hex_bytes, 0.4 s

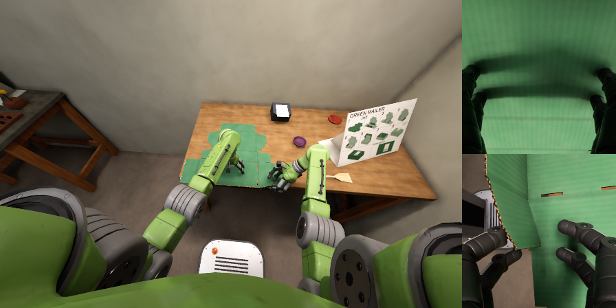R 210 725 320, -52 85 -10, 9 17 98, 45, tips 18 -32 146, 18 29 146, -18 29 146, -18 -30 146. L -7 750 418, 0 100 1, -100 0 8, 126, tips 18 75 147, 18 -75 147, -18 -74 147, -18 74 147. Base. Camera 764, 0 82 57, 100 0 0

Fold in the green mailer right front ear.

9C39698BC7DF81B7EFA1E80080080080080F8048008158008008008007FC7FF8028008008000F97FB7ED80E800800800800800800800800800800800800
